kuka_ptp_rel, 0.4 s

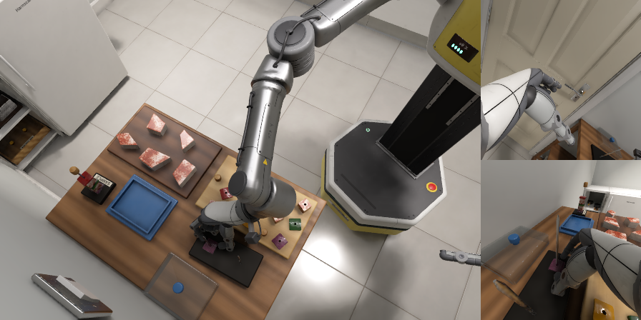R joints 77 24 -70 51 -145 70 -55, 863 -88 24, 46 24 -86, 47 -88 0, 20, tips 16 25 122, 18 75 124, 7 47 74, -11 44 65. L joints 18 17 -4 145 -3 -91 98, 582 283 240, 78 -51 -37, -55 -84 2, 104, tips 9 10 133, 25 -112 135, 7 -113 135, -11 -113 131. Torso joints 705. Camera 862 91 834, -22 -35 -91, -79 61 -5

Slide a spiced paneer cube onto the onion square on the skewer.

R: PTP_REL {A1 -1.11, A2 11.48, A3 -1.67, A4 23.05, A5 -0.81, A6 6.15, A7 9.44}
R: GRIP(19.5)
R: SET_thumb({thumb_x -0.4, thumb_y 1.3, thumb_z -0.1})
R: SET_index({index_x -1.0, index_y 0.9, index_z 0.0})
R: SET_middle({middle_x 0.0, middle_y 0.0, middle_z 4.9})
R: SET_ring({ring_x 0.0, ring_y -1.4, ring_z 5.8})
